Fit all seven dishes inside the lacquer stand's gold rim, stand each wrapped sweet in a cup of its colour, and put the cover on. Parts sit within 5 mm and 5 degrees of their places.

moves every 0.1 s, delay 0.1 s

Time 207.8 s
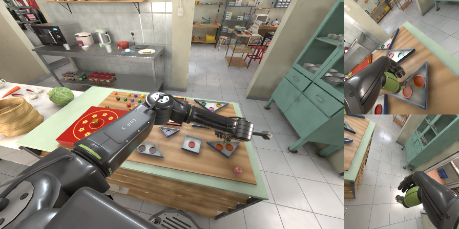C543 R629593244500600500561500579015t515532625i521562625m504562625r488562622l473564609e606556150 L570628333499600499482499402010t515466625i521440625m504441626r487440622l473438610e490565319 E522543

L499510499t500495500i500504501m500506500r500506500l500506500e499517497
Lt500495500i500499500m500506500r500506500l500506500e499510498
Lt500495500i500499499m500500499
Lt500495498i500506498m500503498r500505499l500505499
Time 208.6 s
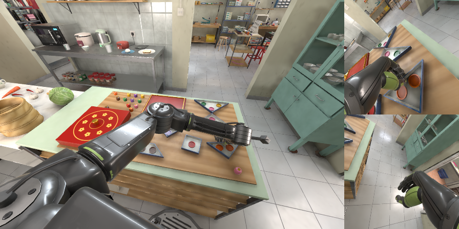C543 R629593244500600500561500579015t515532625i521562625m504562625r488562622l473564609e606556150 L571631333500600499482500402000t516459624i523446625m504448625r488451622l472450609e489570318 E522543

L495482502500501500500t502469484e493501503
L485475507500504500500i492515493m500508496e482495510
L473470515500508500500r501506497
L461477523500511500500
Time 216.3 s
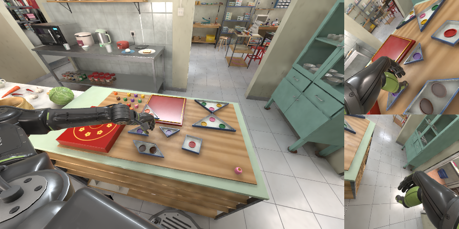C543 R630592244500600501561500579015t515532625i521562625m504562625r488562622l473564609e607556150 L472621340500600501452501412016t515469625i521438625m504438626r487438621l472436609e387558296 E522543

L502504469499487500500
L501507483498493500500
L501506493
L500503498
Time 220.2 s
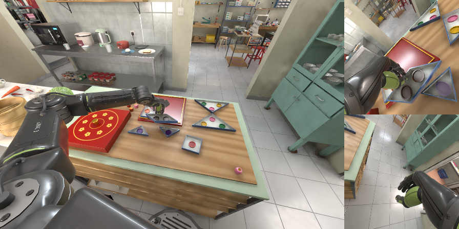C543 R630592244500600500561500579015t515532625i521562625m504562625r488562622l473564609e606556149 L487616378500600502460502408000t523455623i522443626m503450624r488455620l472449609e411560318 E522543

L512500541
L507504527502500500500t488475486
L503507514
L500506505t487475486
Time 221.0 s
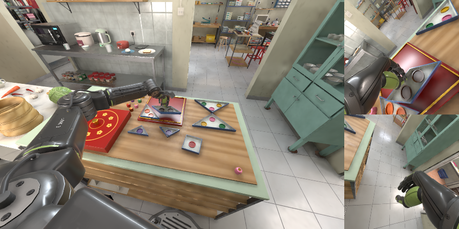C543 R630592244500600500561500579015t515532625i521562625m504562625r488562622l473564609e606556149 L492619394500600504460504409000t521455623i521444626m503450624r488455620l472449609e421562323 E522543

hold
hold
L499498498
Lr501502499
hold
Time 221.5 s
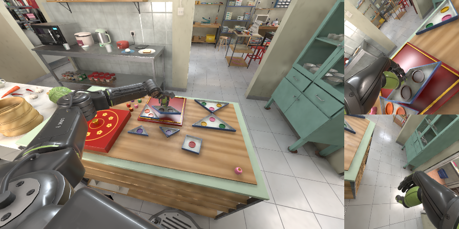C543 R630592244500600500561500579015t515532625i521562625m504562625r488562622l473564609e606556149 L491619394500600504460504409000t521456623i521444626m503450624r489455619l472449609e421562323 E522543

hold
L499500498502504499500
L498502497503507499500
L497505496504510498500
L498509496505511497500
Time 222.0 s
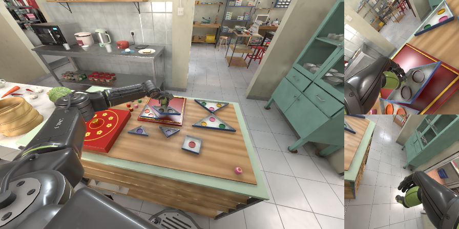C543 R630592244500600500561500579015t515532625i521562625m504562625r488562622l473564609e606556149 L491620394502600507454507412000t521456623i521444626m503450624r489455619l472449609e418563321 E522543

L499513497504508498500e494504496
L499515497502504499500e499503499
L500511495
L501505491
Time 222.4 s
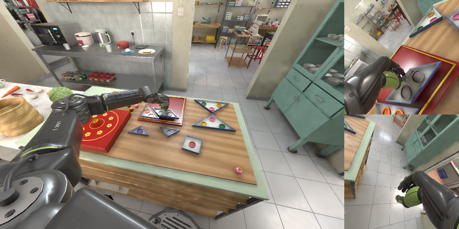C543 R630593244500600500561500579015t515532625i521562625m504562625r488562622l473564609e606556149 L491626393505599511445512417000t521456623i521444626m503450624r489455619l472449609e416566320 E522543

L502500489i498522489m501505498
L501500490
L501501492
L500501495
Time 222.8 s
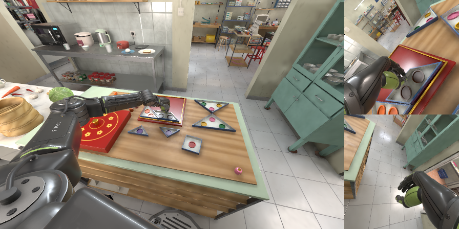C543 R630593244500600500561500579015t515532625i521562625m504562625r488562622l473564609e606556149 L492627389505599512445513417000t521456623i522444626m504449624r489455620l472449609e415566319 E522543

hold
Li497521490
hold
hold
Li496520491
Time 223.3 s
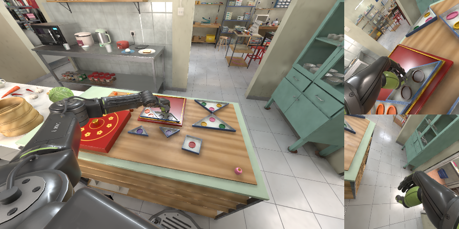C543 R630593244500600500561500579015t515532625i521562625m504562625r488562622l473564609e606556149 L492627388505599512446512417000t522456623i524443626m504450624r489455619l472449609e415566319 E522543

hold
Li496522490
Li498523489
Lt493480490i498518492m501504498
Lt496493498i499506498m500501500r500501500
Lt500501500i501499500m500499500r500499500l500499500
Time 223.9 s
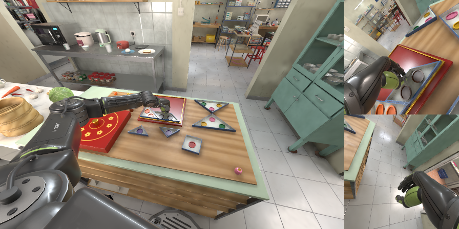C543 R630593244500600500561500579015t515532625i521562625m504562625r488562622l473564609e606556149 L492627388505599511445512417000t521455623i519443626m504449625r489455620l472449609e415566319 E522543

L499499499t500503500i501497500m500497500r500496500l500496500
Lt499505500i500495500m500495500r500497499l499495500
Lt496510500i500494499m500491500r500487501l500490500
Lt495509501r499488502
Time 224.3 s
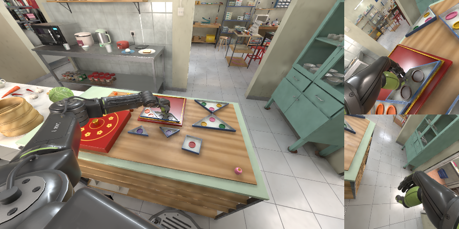C543 R630593244500600500561500579015t515532625i521562625m504562625r488562622l473564609e606556149 L492628388505599511445512417003t521460623i521438626m504444625r489451619l472445609e415566319 E522543

Li501500500r499490502l500493500
Lt497503501i500502500r499495501l501496500
L500499500
L500498501
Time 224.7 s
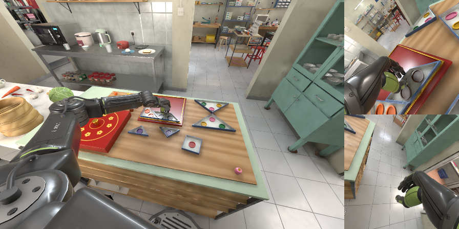C543 R630593244500600500561500579015t515532625i521562625m504562625r488562622l473564609e606556149 L492627388505599511445512417014t516467624i521437625m504438625r488438621l472436609e415566319 E522543

L499491500t498502500i500501500
L499481499t499501500
L499469499
L500463499
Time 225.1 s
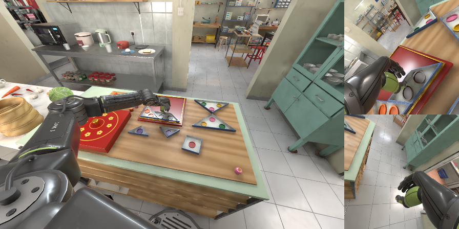C543 R630593244500600500561500579015t515532625i521562625m504562625r488562622l473564609e606556149 L492622388505599511445512417015t515469624i521438625m504438625r487438622l473436609e414564319 E522543

L500465500
L499475499
L499487500
L500495500
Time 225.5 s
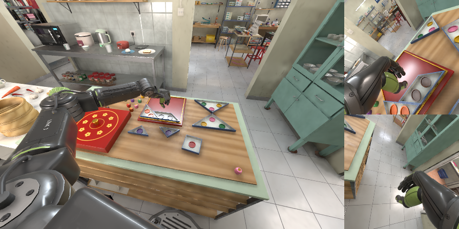C543 R630593244500600500561500579015t515532625i521562625m504562625r488562622l473564609e606556149 L492610388505599512445513417015t515469624i521438625m504438625r487438622l473436609e413560319 E522543

hold
hold
B500500499
B499501492
B498504478
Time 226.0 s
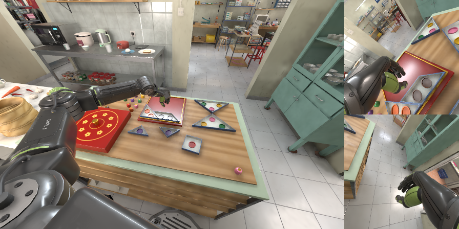C543 R630593244500600500561500579015t515532625i521562625m504562625r488562622l473564609e606556149 L492609388505599511445512417015t515469624i521438625m504438625r487438622l473436609e413560319 E522543

B497507461
B497510448
B496512438
B496513432
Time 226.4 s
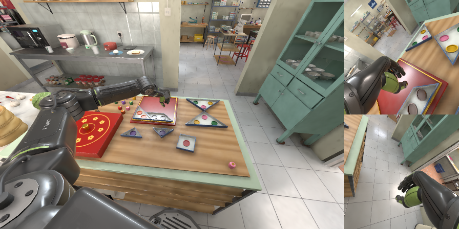C543 R630593244500600500561500579015t515532625i521562625m504562625r488562622l473564609e603556147 L492609388505599511445512417015t515469624i521438625m504438625r487438622l473436609e414560321 E522543

B495512430
B496512432
B496511439
B497509449
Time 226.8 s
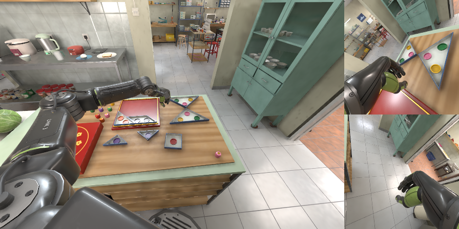C543 R630593244500600501561500579015t515532625i521562625m504562625r488562622l473564609e604556147 L492609388505599511445512417015t515469624i521438625m504438625r487438622l473436609e414560321 E522543

B497507462
B498504477
hold
hold
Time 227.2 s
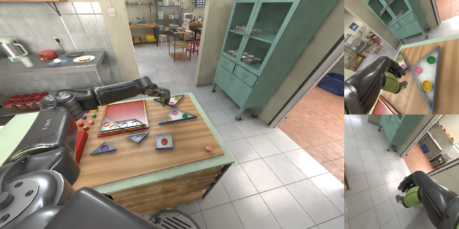C543 R630592244500600501561500579015t515532625i521562625m504562625r488562622l473564609e607556149 L492609388505599511445512417015t515469624i521438625m504438625r487438622l473436609e413560319 E522543

hold
hold
hold
hold
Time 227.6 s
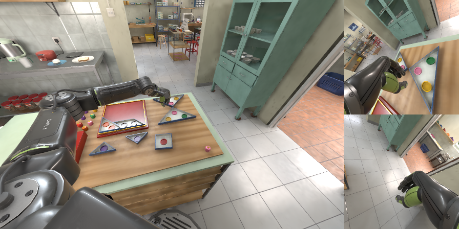C543 R630593244500600500561500579015t515532625i521562625m504562625r488562622l473564609e606556149 L492609388505599511445512417015t515469624i521438625m504438625r487438622l473436609e413560319 E522543

E514499
E542499
E572499
E590499
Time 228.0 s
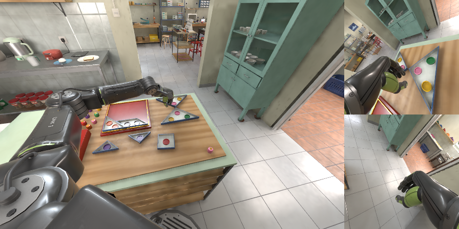C543 R631593232500600500568500573015t515532625i521562625m504562625r488562622l473564609e599556140 L507609388506599511438512423015t515469624i521438625m504438625r487438622l473436609e422560327 E528543

E587499
E561499
hold
hold
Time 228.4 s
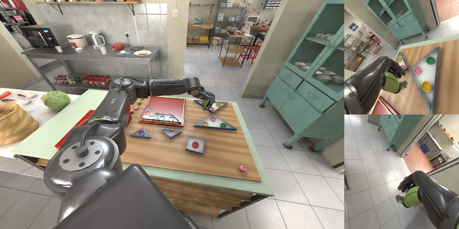C543 R626593189500600500588500547015t515532625i521562625m504562625r488562622l473564609e565556112 L561609377509599508416512448015t515469624i521438625m504438625r487438622l473436609e460560347 E547543

hold
hold
hold
hold
L491501497500497500500
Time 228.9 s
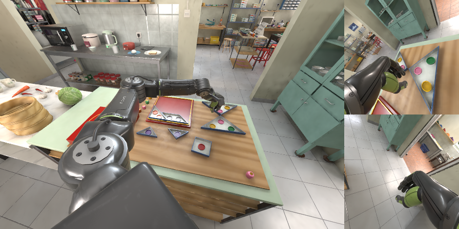C543 R625593186500600500589500545015t515532625i521562625m504562625r488562622l473564609e562556111 L565609375510599508414512450015t515469624i521438625m504438625r487438622l473436609e463560348 E549543

L481503495499494501500
L468506491498491501500
L457508488498487501500
L450509486498485502500
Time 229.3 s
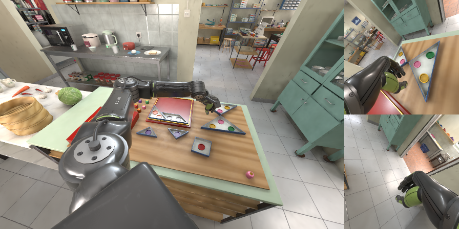C543 R625593186500600501589500545015t515532625i521562625m504562625r488562622l473564609e562556111 L552612372507599508422510438015t515469624i521438625m504438625r487438622l473436609e452560347 E549543

L448510485497484502500
L448511485497484502500
L448511485497483502500
L447510486497483502500
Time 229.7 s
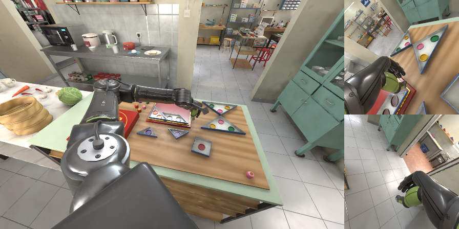C543 R625593186500600501589500545015t515532625i521562625m504562625r488562622l473564609e563556111 L530617366503600505439506421015t515469624i521438625m504438625r487438622l473436609e436559342 E549543

L447511486497484502500
L450511486496485502500
L454510487497485501500
L464507491498488501500
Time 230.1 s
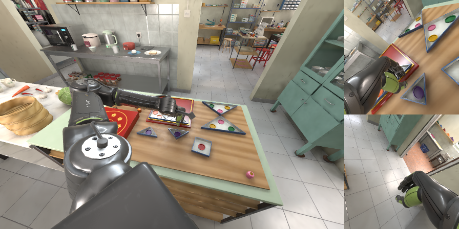C543 R625593186500600501589500545015t515532625i521562625m504562625r488562622l473564609e563556111 L508622360501600502459502409015t515469624i521438625m504438625r487438622l473436609e422555334 E549543

L477504494498493501500
L489502497
L497501499499499500500
hold
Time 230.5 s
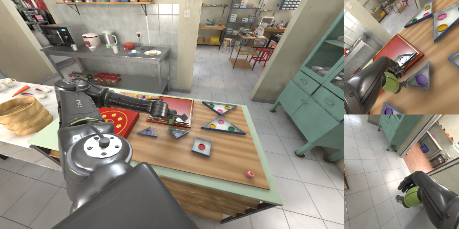C543 R625593186500600501589500545015t515532625i521562625m504562625r488562622l473564609e563556111 L501623358501600500466500406015t515469624i521438625m504438625r487438622l473436609e418553331 E549543

hold
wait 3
L502500501
hold
hold
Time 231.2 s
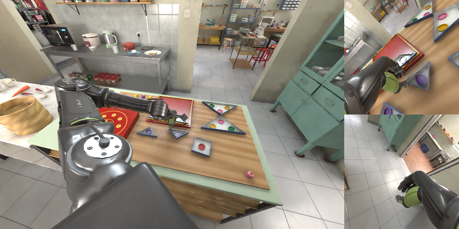C543 R625593186500600501589500545015t515532625i521562625m504562625r488562622l473564609e563556111 L502623358501600500466500406015t515469624i521438625m504438625r487438622l473436609e419553331 E549543

hold
L503503500500502500500
L506508500500503500500
L505513499
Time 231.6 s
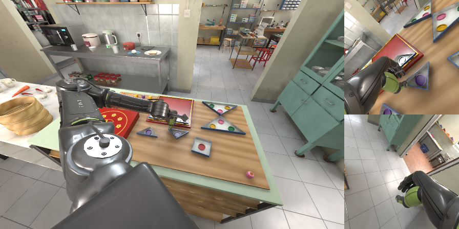C543 R625593186500600501589500545015t515532625i521562625m504562625r488562622l473564609e563556111 L503625358501600500464500407015t515469624i521438625m504438625r487438622l473436609e420554332 E549543

L503516499500501500500t500495500i500505500m500505500r500505500l500504500
L501515500
L500511500t500495500i500506500m500505500r500505500l500504500
L500506500t500495500i500506500m500505500r500505500l500504500
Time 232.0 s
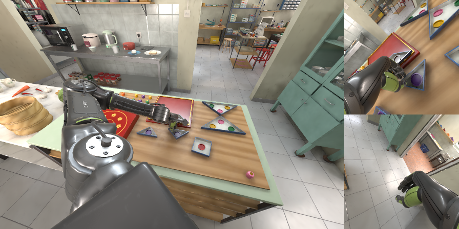C543 R625593186500600501589500545015t515532625i521562625m504562625r488562622l473564609e563556111 L504631358501600500463500407006t515464624i521443626m504443625r487443622l473439609e422556333 E549543

Lt500495500i500501500m500505500r500505500l500504500
Lt500495500m500505500r500505500l500504500
Lt501489496i499508497m501502499r500506500l500507500
Lt503477490i499516494m501504497r500504500
